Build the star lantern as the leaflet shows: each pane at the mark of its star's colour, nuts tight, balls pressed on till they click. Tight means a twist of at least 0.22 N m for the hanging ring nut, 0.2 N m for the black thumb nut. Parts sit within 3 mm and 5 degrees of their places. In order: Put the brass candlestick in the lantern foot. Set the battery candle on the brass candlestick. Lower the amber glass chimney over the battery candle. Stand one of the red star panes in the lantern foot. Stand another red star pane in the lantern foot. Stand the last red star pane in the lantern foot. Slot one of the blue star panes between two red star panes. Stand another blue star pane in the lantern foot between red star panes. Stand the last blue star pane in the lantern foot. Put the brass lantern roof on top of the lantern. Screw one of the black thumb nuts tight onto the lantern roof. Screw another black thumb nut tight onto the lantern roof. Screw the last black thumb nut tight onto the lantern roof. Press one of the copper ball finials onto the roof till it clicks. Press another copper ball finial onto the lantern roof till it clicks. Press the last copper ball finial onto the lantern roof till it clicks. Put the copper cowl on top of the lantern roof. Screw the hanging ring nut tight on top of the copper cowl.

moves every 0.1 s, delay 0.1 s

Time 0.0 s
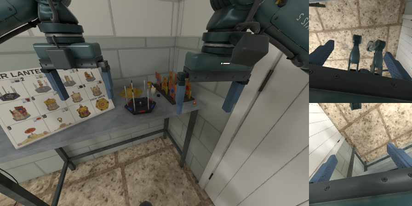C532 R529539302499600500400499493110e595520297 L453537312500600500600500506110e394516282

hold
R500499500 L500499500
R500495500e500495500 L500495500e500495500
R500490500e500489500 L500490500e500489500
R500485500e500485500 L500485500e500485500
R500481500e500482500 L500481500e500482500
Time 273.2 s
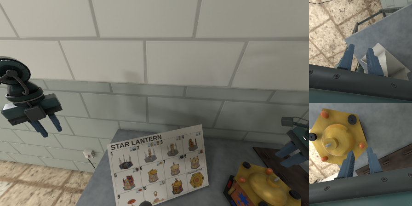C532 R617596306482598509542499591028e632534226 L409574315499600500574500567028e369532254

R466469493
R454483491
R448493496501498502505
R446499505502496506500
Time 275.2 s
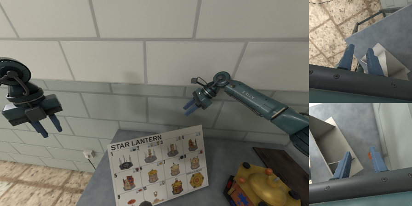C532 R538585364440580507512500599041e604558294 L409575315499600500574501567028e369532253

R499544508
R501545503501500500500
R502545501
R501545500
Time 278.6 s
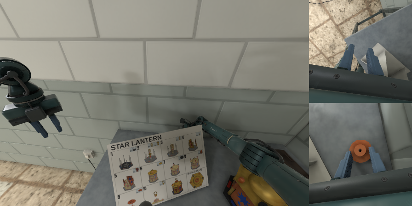C532 R537652372440579508512499599039e582584297 L409575315499600500574500567028e369532253

hold
R496500501
R489500501
R489501501500500501480
R494501501
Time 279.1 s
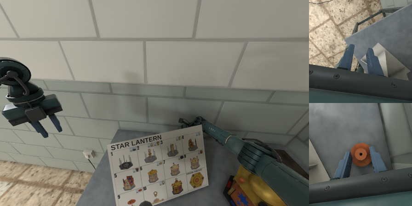C532 R534652372440579508512499599039e581584297 L409575315499600500574500567028e369532253

hold
hold
hold
hold
R500500500500500500493
R500500500500500500504
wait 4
R500488500
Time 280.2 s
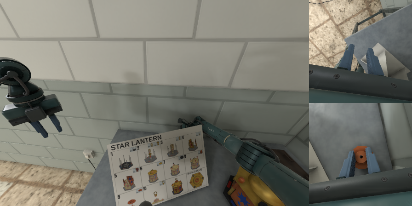C532 R533652372439579508512499599024e580584298 L409575315499600500574500567028e369532253

R500476500
R501463499
R500456499
R500451500
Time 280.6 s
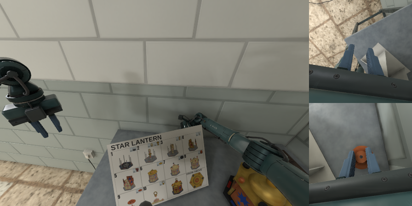C532 R533643372439579508512499599024e586581297 L409575315500600500574500567028e369532253

R499450499
R500450499
R500451500
R500451500
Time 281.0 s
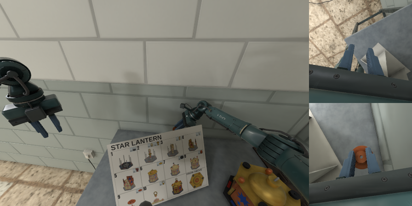C532 R533622372439579509512499599024e594573297 L409575315500600500574500567028e369532253

R499451500
R500451500
R501451499
R505452494
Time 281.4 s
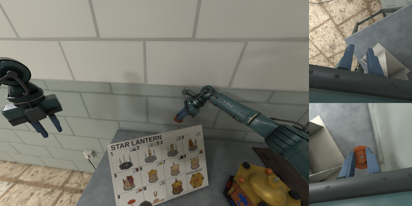C532 R533600372439579508512499599024e597564298 L409575315499600500574500567028e369532253

R510454488500501500500e515478495
R519463477
R527474467
R533488461499500500500
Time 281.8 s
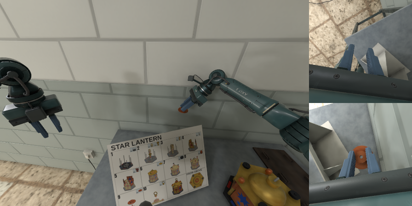C532 R538581366439579509513498599024e604556295 L409575315500600500574500567028e370532253

R536497458
R536500457
R536501457499500500500
R537501456499501500500
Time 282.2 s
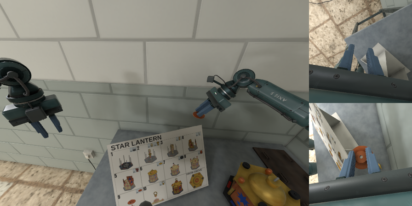C532 R552578349440579509513498599024e619555279 L409575315500600500574500567028e369532253

R537501456
R536500457499500501500
R536501457
R537501457
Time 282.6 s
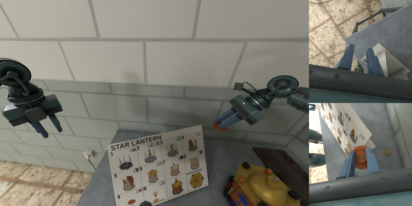C532 R568578330440579510515499599024e630549256 L409575315500600500574500567028e369532253

R537501457500501500500
R537500457
R537501457e495476448
R536503458499500500500e492483453
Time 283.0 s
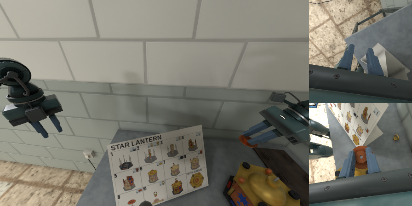C532 R584578311440579511516498599024e633537231 L409575315500600500574500567028e369532253

R534508461
R526521470
R518532480500500500500
R509532490
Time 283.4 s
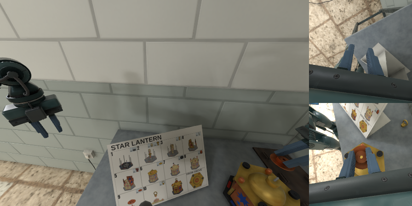C532 R598583295440579511516499599024e629530214 L409575315500600500574500567028e369532254

R503525496
R500513499
hold
hold
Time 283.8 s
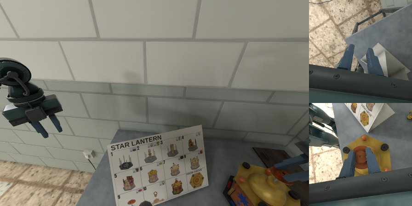C532 R600593292440579511516499599024e629530214 L409575315499600500574500567028e369532253

hold
R502506501
R503512502500501501500
R503509501
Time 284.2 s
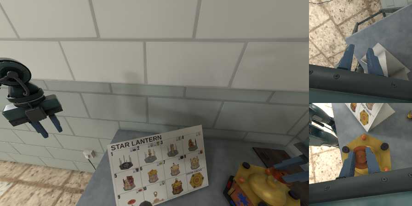C532 R601595293440579511517499599024e629530214 L409575315500600500574500567028e369532253

R501503500
hold
hold
hold
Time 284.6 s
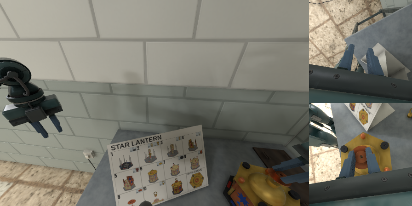C532 R601597293439579511517499598024e629531215 L409575315500600500574500567028e369532253

hold
R500501500
R500503500500500499500
R500505500
R500505500
R500505500
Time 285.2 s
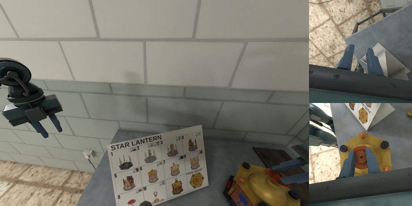C532 R601598293440579511517499598024e629531215 L409575315499600500574500567028e369532253

R500505500
R500505500
R500505500
R500505500
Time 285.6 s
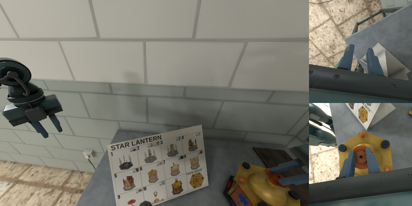C532 R601600293440579511517499598024e630531216 L409575315499600500574500567028e369532253

R500504500
R500504500
R500505500
R500504500
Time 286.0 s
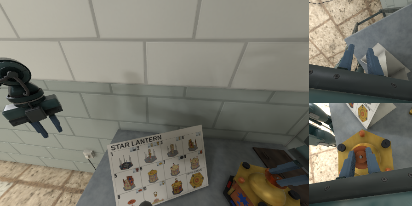C532 R601602293440579511517499598024e630531216 L409575315499600500574500567028e369532253

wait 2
R500500500
hold
R500500500500500500514
R500500500500500500512
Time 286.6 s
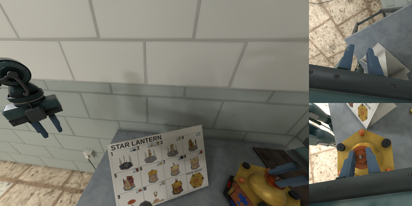C532 R601603293440579511517499598024e630531217 L409575315499600500574500567028e369532253

hold
hold
R500495500
R500485501
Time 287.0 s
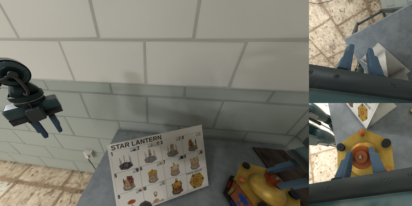C532 R601603293440579511517499598036e630531217 L409575315499600500574500567028e369532253

R495483509
R487490523
R481501535499499499500
R478511542499499498500
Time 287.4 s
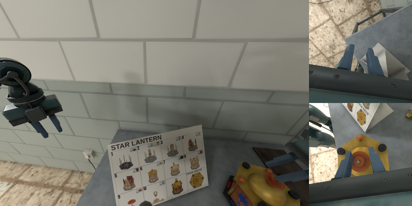C532 R599598298440579511517499598036e631532219 L409575315500600500574500567028e369532254

R477517544500498496500
R478519543500497493500
R479520543499496490503
R479520544499495487500
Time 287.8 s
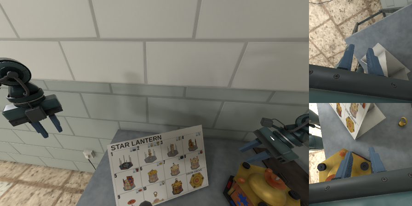C532 R589604316445583508514499599036e633542239 L409575315499600500574501567028e369532253

R480520544500494485494
R481519543500494484500e480524556
R481519543500493483493e475518555
R481519544500493482500e469514555
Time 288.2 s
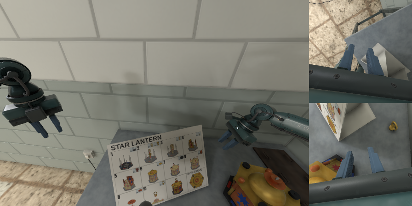C532 R580613335462593502506500600032e627555263 L409575315499600500574501567028e369532253

R481519544501493482500
R482518544501493483500
R484521540501494484500
R487526534502495487500
